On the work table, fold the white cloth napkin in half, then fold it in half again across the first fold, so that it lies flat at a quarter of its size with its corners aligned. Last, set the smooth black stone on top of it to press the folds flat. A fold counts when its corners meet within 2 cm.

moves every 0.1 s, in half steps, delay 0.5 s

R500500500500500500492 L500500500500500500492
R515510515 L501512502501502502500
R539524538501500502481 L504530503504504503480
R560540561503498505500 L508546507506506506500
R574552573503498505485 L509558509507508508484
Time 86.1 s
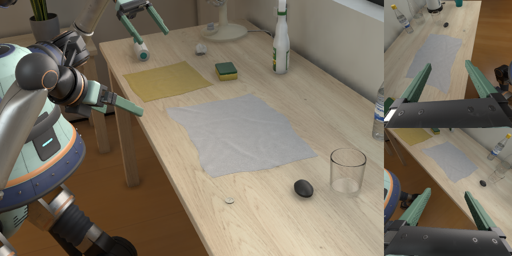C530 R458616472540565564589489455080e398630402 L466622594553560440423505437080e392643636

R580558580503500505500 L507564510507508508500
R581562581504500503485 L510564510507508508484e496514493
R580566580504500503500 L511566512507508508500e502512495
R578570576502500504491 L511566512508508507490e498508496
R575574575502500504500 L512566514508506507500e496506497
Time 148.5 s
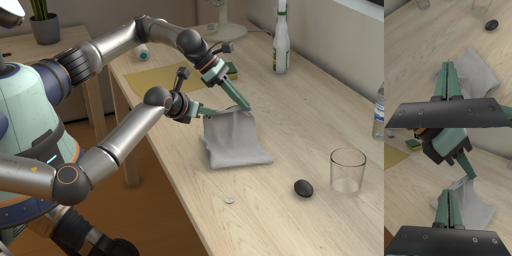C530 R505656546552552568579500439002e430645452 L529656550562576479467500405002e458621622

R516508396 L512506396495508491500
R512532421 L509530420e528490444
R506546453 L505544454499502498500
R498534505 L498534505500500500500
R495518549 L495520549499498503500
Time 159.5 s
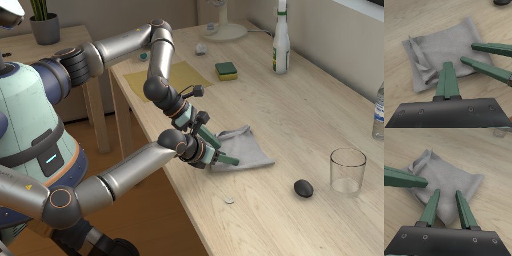C530 R515685526558559556570500428036e426657448 L509684541565576498497500400000e467626613

L492504536
L491500534
L491500534
L492500536
L493500533
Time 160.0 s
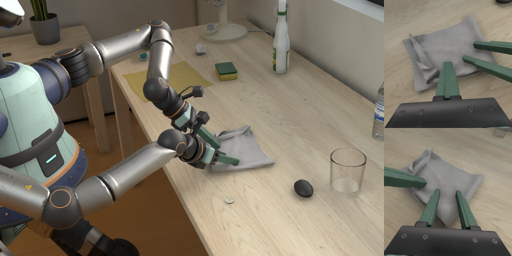C530 R515685526558559557570500429036e426657448 L508685545565576498497500400000e465627616

L493500533
L494500535
L493502533
L495502521
L498500508500498500500
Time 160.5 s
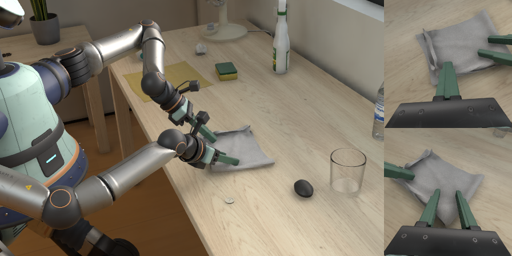C530 R515685526558559557570500429036e426657448 L506685554565576498496500400000e456629625

L500500500
hold
hold
L499502514
L496504527
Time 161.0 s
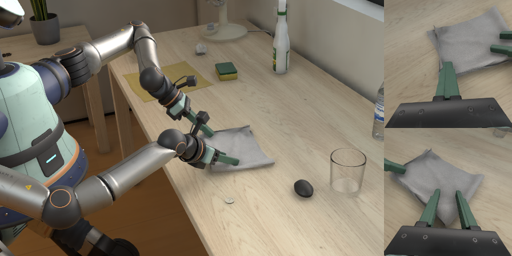C530 R515685526558559557570500428036e426657448 L504685561565576498497500400000e448631630

L495502532
L496498530
L501482522
L509466509499502498500
L534464486499508498500
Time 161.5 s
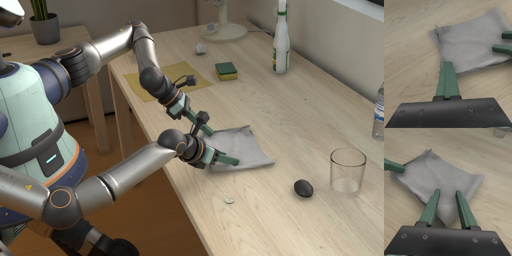C530 R515685526558559557570500428036e426657448 L504685563565576499497500400000e445632632

L557474462501512497500
L563498445501510497500
L553520444
L534532466
L516532491
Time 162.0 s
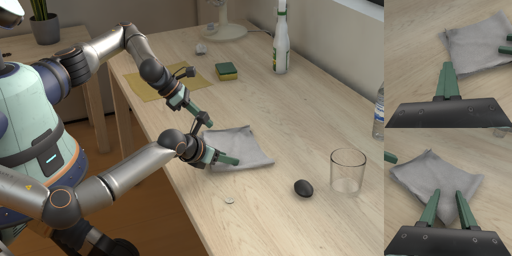C530 R515685526558559556570500428036e426657448 L506680567566575496495500400000e440633635

L504522516
L499510532
L496504539
L498504538
L499504535
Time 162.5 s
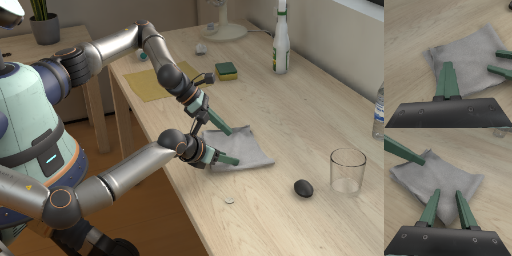C530 R515685526558559556570500428036e426657448 L518684556566575494490500400000e454630626

L499498535
L501480527
L508464514500502500500e484506509
L525464479500516496500
L544474447499526494500
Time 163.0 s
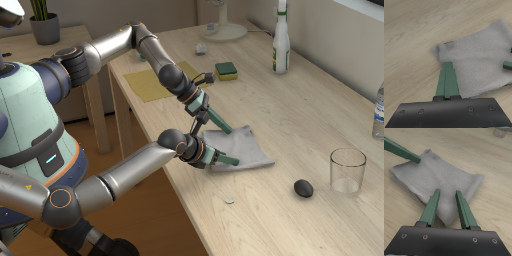C530 R515685526558559557570500429036e426657448 L517685566567574494490500400000e445632632

L548498429500520496500e561482465
Re501496502 L542520427e571476455
L526532452
L513530486499500498500
L506524515
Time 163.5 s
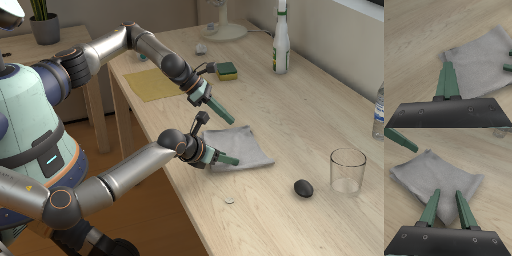C530 R515685526558559556570500428036e426657448 L522678564567573486480500402000e444632632

L508512532
L509504538
L509502541
L509502538
L507502535
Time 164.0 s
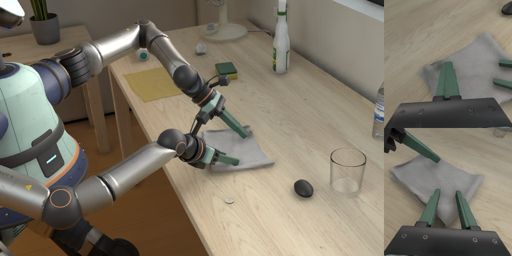C530 R515685526558559557570500428036e426657448 L529684555567572484477500403000e454630626

L507502530
L506502528
L504504516
L501506506
hold
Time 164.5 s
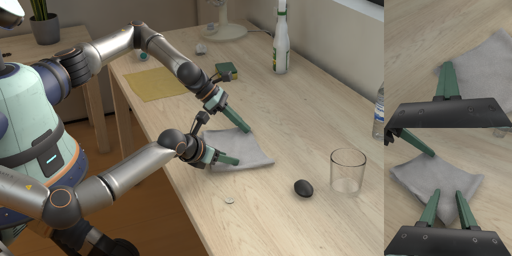C530 R515685526558559557570500428036e426657448 L531685565567572483476500403000e448632631

L500504500
hold
hold
L502482499501500502510
L503460496501500502540
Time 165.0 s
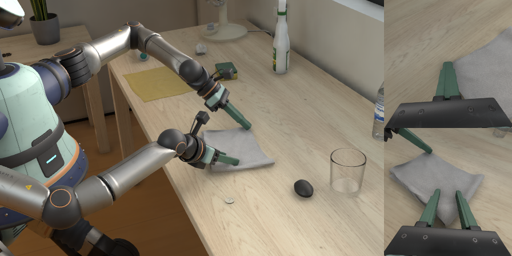C530 R515685526558559557570500428036e426657448 L532686569568572483476500403000e445632632

L509446488500500500540
L514450483500500500540
L517460481500500500540
L515472482500500500540
L510486490500500500540
L504496495500500500533
hold
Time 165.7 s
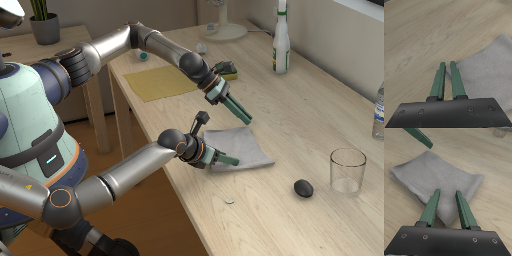C530 R515685526558559557570500428036e426657448 L533677567567572484476500403020e447631631

hold
hold
hold
hold
L500502500
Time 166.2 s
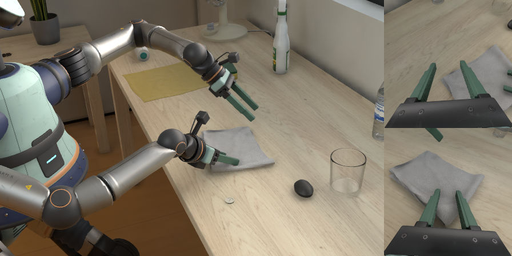C530 R515685526558559557570500428036e426657448 L535672564567572484476500403065e450630629

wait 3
L491504516499488507482
L481510536497476515460
L471516548495468521460
L469524551496466525460
L470532546496468523468
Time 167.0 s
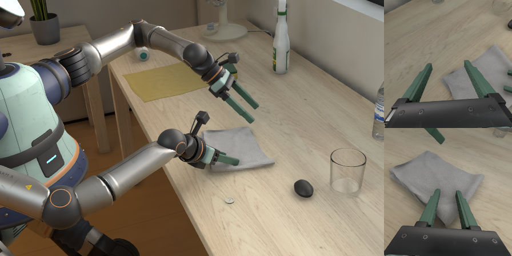C530 R515685526558559557570500428036e426657448 L535672564567572484476500403076e450630629

L476540536496474518500
L485544522498482513500
L494538510499492507500
L498522501
hold
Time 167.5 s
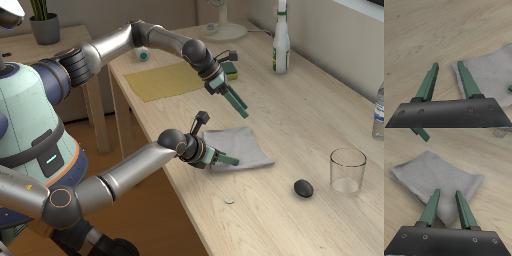C530 R515685526558559557570500428036e426657448 L528677576556583497504494400035e448630630

hold
L500500500
hold
hold
hold
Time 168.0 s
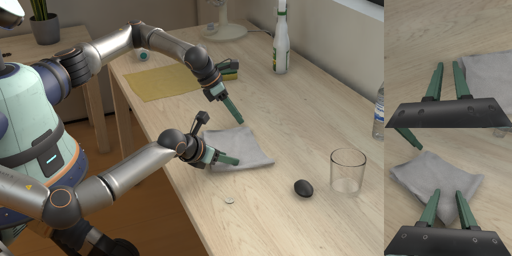C530 R515685526558559557570500428036e426657448 L526685579550586501512494401021e448631631

hold
L502500499
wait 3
L502504495
L504508486
L505508479
L504504475
L503500476
Re502500504 L503498476e519488485
L503498476
L505496479
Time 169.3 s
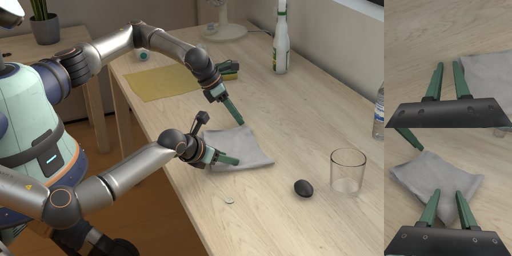C530 R515685526558559557570500428036e426657448 L526685576550586501512494401021e450630629

L503500485
L502500487
hold
hold
hold
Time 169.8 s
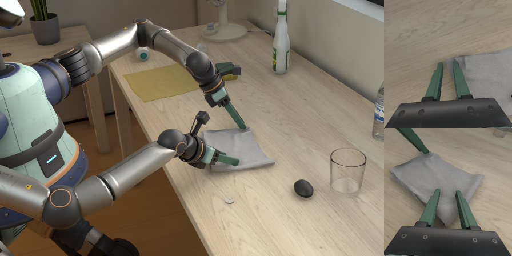C530 R515685526558559557570500428036e426657448 L527685570550586501512494401021e455628626

L500502500
L500504500
L500506500
hold
L500504500
L500506500
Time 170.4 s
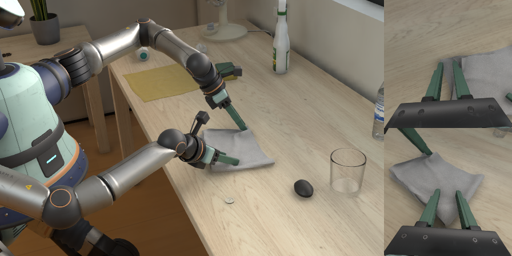C530 R515685526558559557570500428036e426657448 L527685568550586501512494401021e456628625

L500506500
hold
hold
hold
hold
L501506502
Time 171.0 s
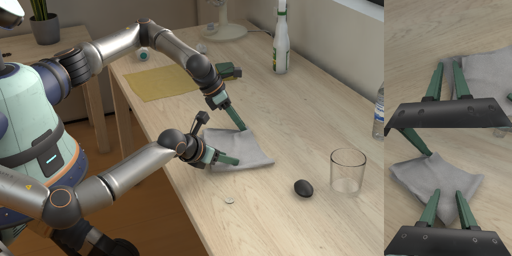C530 R515685526558559557570500428036e426657448 L527686568551586501512494401021e456628625

L500506504499498503494
hold
L500504504500500500497
L500504504500500500492
L500506504501500502497
L499506503501500502507
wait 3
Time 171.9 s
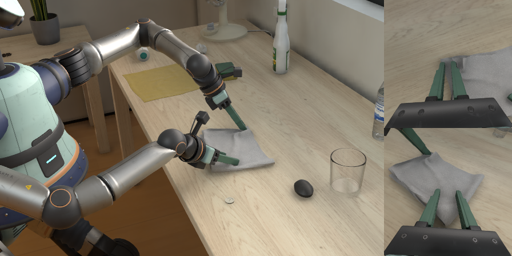C530 R515685526558559557570500428036e426657448 L527686568551586501513494401009e455628625

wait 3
L499506503501500502500
L499506503504500503500
L501506502508500502500
L501506502508500502500
hold
hold
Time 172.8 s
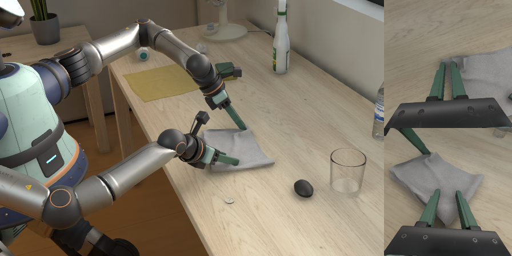C530 R515685526558559557570500428036e426657448 L527686569551586501512494401012e455628625

hold
L500506504
L498506505501498502496
L498506505
L500506504501500502497
L501506506
L500506504501500502508
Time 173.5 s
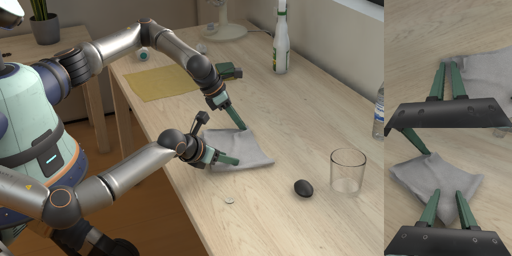C530 R515685526558559557570500428036e426657448 L527686569550587505512498401012e457628624

hold
hold
hold
hold
hold
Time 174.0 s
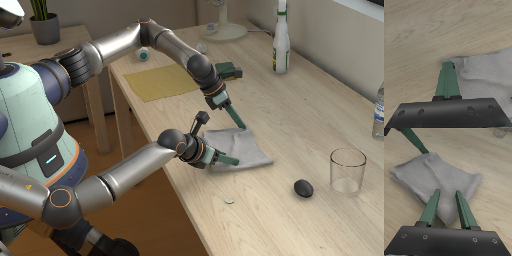C530 R515685526558559557570500428036e426657448 L527686569550587505512499401000e456628624

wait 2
R502500499
R502490499
R500478500
R499472503
R502478499 L500500500
R500486500 L500494500
R500492500 L501492497
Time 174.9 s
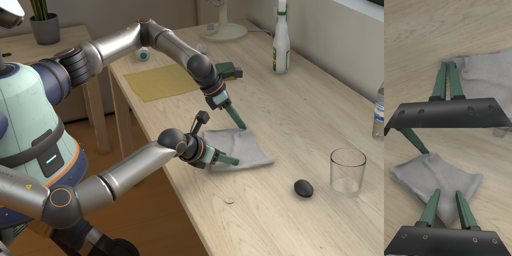C530 R515684526558559556570500428036e426656448 L527686570549587505512499401006e456628624

L502494495500500500510
L501498493
L502500495
L501500497
hold
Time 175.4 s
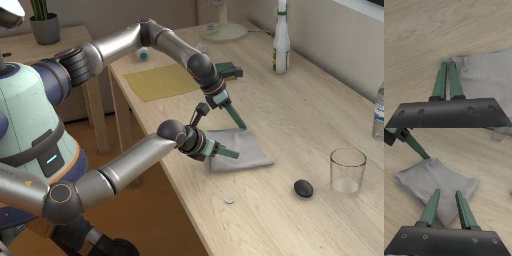C530 R515679526557560556570500428036e427653447 L527685569549587505512499401006e457628624

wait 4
L500504500501500497500
hold
L500506500
L500506500
L500506500
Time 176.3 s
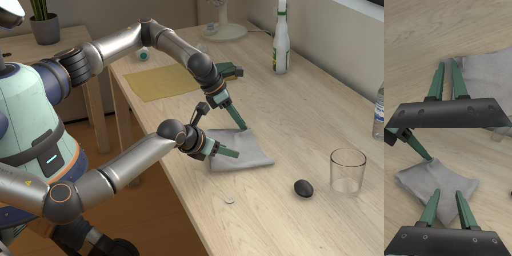C530 R515679526557560556570500428036e427653447 L527685568549587505512499401016e457627623

L500504500
L500506500
hold
hold
hold
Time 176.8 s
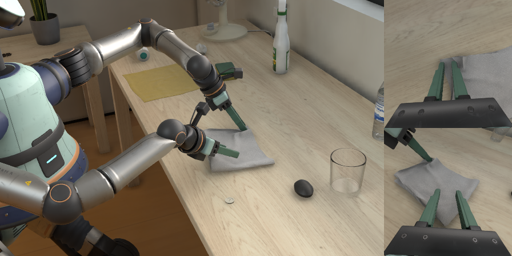C530 R515679526558560556570500428036e427653447 L528686568550586506512499401016e457628623

L498504501
L499504503501500502494
L500506504
hold
L498504505500500500497
L498506505
L500506504501500502503
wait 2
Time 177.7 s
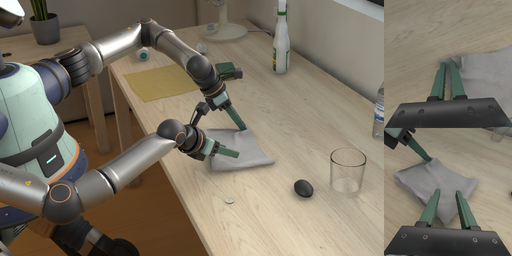C530 R515679526558559556570500428036e427653447 L528686569550586506512499401010e457628623

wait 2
L499498503
L499492503500498500513
L500492504496498500500
L499494507493498499500
hold
